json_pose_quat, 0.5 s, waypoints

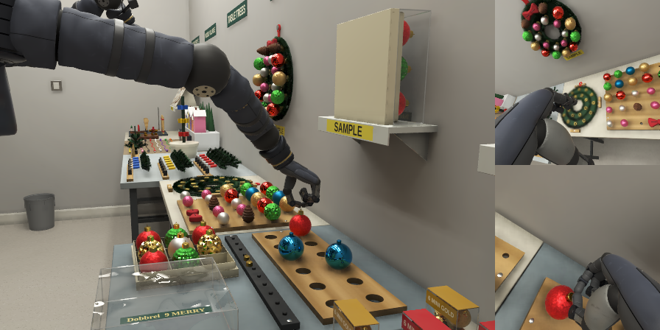R 726 -284 69, 0 0 -100, 83 -55 0, 0, tips 17 38 107, 19 52 108, 6 43 74, -10 41 66, -21 39 59. L 559 170 427, 0 0 -100, -100 0 0, 96, tips 15 12 123, 21 -106 124, 4 -106 125, -13 -107 122, -28 -104 102. Base. Camera -111 -965 377, 68 72 -18, 73 -69 0
{"right": {"position": [0.726, -0.284, 0.069], "rotation": [0.000, -0.880, -0.474, 0.001], "gripper": 0.000, "thumb": [0.017, 0.038, 0.107], "index": [0.019, 0.052, 0.108], "middle": [0.006, 0.043, 0.074], "ring": [-0.010, 0.041, 0.066], "little": [-0.021, 0.039, 0.059]}, "left": {"position": [0.559, 0.170, 0.427], "rotation": [0.001, 0.707, -0.707, -0.001], "gripper": 0.096, "thumb": [0.015, 0.012, 0.123], "index": [0.021, -0.106, 0.124], "middle": [0.004, -0.106, 0.125], "ring": [-0.013, -0.107, 0.122], "little": [-0.028, -0.104, 0.102]}, "base": [0.000, 0.000, 0.000]}

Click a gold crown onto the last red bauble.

{"right": {"position": [0.725, -0.285, 0.045], "thumb": [0.018, 0.045, 0.103], "index": [0.020, 0.045, 0.104], "middle": [0.006, 0.043, 0.071], "ring": [-0.010, 0.041, 0.063], "little": [-0.021, 0.039, 0.056]}}
